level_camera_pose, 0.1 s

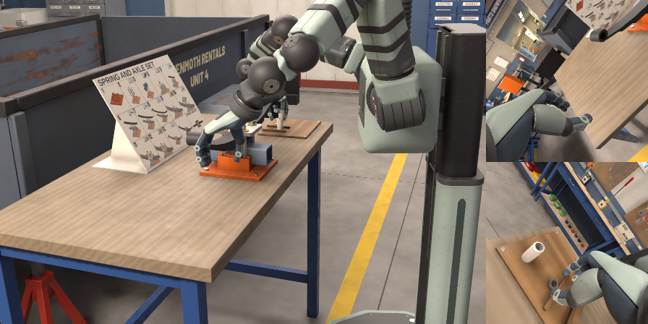R 104 547 1970, 4 100 -1, 98 -4 -20, 17, tips 13 19 104, 13 60 105, 5 37 62, -8 34 55. L -50 390 1097, 0 100 0, 94 0 -34, 40, tips 37 -22 103, 17 -75 105, 6 -75 107, -11 -74 102. Base. Camera 1388, -1 34 94, 100 3 0
R526637743504600499598496480017t500500500i500500500m500500500r500500500 L488597524500600500594500466040t500500500i500500500m500500500r500500500 B500500500

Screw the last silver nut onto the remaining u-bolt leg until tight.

R526639743504600499598496479017 Li500501500m500501500r500499500
